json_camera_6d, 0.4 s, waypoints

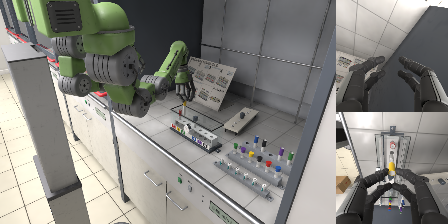R 102 -65 1198, 18 94 29, 72 -32 61, 11, tips 19 -12 147, 18 14 147, -18 7 144, -18 -7 144. L -190 -262 1444, 18 63 76, -92 -17 36, 29, tips 18 22 147, 18 -23 146, -18 -22 146, -18 22 146. Base. Camera 695, -1 -89 -46
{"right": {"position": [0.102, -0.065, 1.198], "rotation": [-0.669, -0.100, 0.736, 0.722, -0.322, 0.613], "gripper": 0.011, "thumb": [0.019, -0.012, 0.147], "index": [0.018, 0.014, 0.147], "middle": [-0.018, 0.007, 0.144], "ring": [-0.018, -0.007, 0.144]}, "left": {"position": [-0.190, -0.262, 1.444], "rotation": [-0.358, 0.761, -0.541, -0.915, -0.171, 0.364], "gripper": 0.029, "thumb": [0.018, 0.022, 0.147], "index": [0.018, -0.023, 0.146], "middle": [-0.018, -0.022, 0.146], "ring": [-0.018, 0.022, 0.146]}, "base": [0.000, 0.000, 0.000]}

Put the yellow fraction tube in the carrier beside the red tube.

{"right": {"position": [0.102, -0.046, 1.206], "rotation": [-0.615, -0.128, 0.778, 0.772, -0.296, 0.562], "gripper": 0.000, "thumb": [0.018, -0.005, 0.143], "index": [0.018, 0.004, 0.143], "middle": [-0.018, 0.004, 0.143], "ring": [-0.018, -0.004, 0.143]}, "left": {"position": [-0.190, -0.262, 1.444], "rotation": [-0.358, 0.761, -0.541, -0.915, -0.172, 0.364], "gripper": 0.029, "thumb": [0.018, 0.022, 0.147], "index": [0.018, -0.023, 0.146], "middle": [-0.018, -0.022, 0.146], "ring": [-0.018, 0.022, 0.146]}, "base": [0.000, 0.000, 0.000]}
